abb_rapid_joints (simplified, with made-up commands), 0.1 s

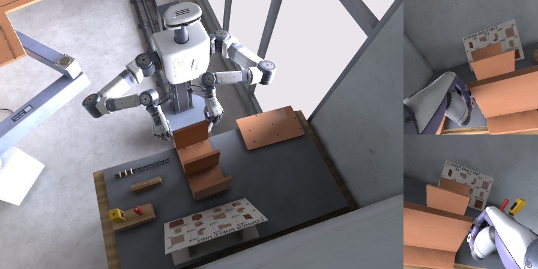R joints 82 68 -56 131 61 -82 80, 511 -231 196, 29 28 -91, 94 -26 22, 0, tips 21 44 80, 17 49 125, 6 44 75, -10 40 66, -23 38 59. L joints 98 20 -77 118 50 -97 107, 515 -36 195, 28 -29 -92, -95 -20 -23, 0, tips 21 -44 80, 17 -46 124, 6 -44 74, -10 -40 66, -22 -39 60. Torso joints 592. Base. Camera 1088 -311 1412, -40 16 -90, 38 93 0
T_ROB_R: MoveAbsJ [82.0,67.7,-56.2,131.3,60.7,-81.7,79.9], v10, fine, tool0;
T_ROB_R: g_MoveTo 0.0;
T_ROB_R: Set_thumb [20.8,44.2,80.1];
T_ROB_R: Set_index [16.8,49.4,125.0];
T_ROB_R: Set_middle [6.4,43.7,74.7];
T_ROB_R: Set_ring [-10.1,39.9,65.9];
T_ROB_R: Set_little [-22.6,38.4,59.3];
T_ROB_L: MoveAbsJ [98.3,20.5,-77.0,117.6,50.3,-97.3,107.0], v10, fine, tool0;
T_ROB_L: g_MoveTo 0.0;
T_ROB_L: Set_thumb [21.3,-43.9,80.3];
T_ROB_L: Set_index [17.5,-46.0,123.8];
T_ROB_L: Set_middle [5.9,-43.5,74.1];
T_ROB_L: Set_ring [-9.7,-40.3,65.8];
T_ROB_L: Set_little [-22.1,-38.8,59.8];
Set_torso [592.0];
Set_base [0.0,0.0,0.0];

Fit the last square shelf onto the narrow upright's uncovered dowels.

T_ROB_R: MoveAbsJ [82.0,66.8,-56.3,131.5,60.6,-81.3,80.2], v80, fine, tool0;
T_ROB_R: Set_thumb [20.7,44.4,80.2];
T_ROB_R: Set_index [18.9,36.1,119.9];
T_ROB_R: Set_middle [6.5,43.9,74.5];
T_ROB_R: Set_ring [-10.2,39.8,66.6];
T_ROB_R: Set_little [-22.6,38.4,59.2];
T_ROB_L: MoveAbsJ [98.3,19.5,-77.0,116.9,50.1,-96.5,107.0], v60, fine, tool0;
T_ROB_L: Set_thumb [21.3,-44.5,80.4];
T_ROB_L: Set_index [18.4,-38.8,120.9];
T_ROB_L: Set_middle [5.9,-43.5,74.2];
T_ROB_L: Set_ring [-9.7,-40.7,66.6];
